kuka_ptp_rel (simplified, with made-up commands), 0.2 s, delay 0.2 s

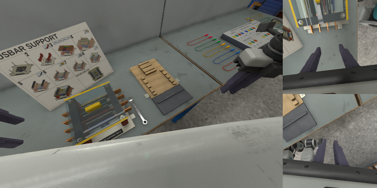R joints 84 91 -71 127 98 -100 -128, 311 -390 140, 0 0 -100, -25 -97 0, 24. L joints 122 91 -94 142 -68 107 -13, 242 333 180, 0 0 -100, -92 -38 0, 60. Torso joints 322. Base. Camera 138 -10 468, 52 -7 -85, -14 -99 0

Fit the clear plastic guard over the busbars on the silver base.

END
